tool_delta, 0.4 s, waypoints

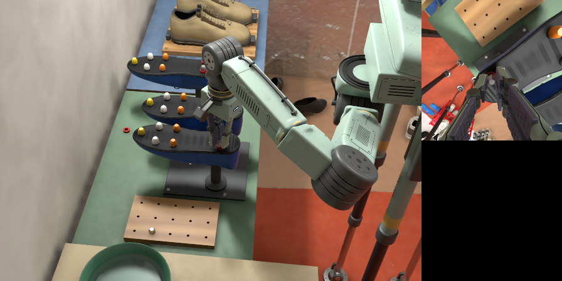R 26 908 934, 0 100 -1, -75 0 66, 14. Base. Camera 1869, 0 70 71, 100 0 0

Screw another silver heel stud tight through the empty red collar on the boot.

R498501500500500604486 B500500500
